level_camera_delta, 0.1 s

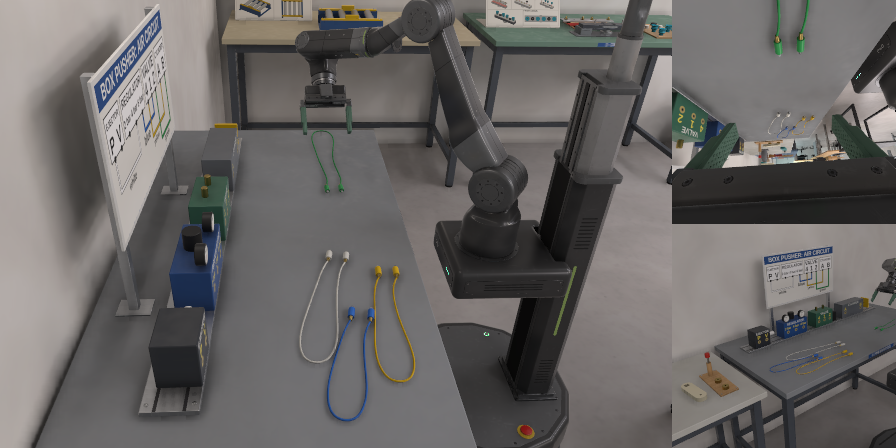R -7 619 1472, 9 71 -70, 99 0 12, 110. Base. Camera 791, 1 53 85, 100 -3 0

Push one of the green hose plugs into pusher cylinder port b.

R500519500500500500500 B500500500
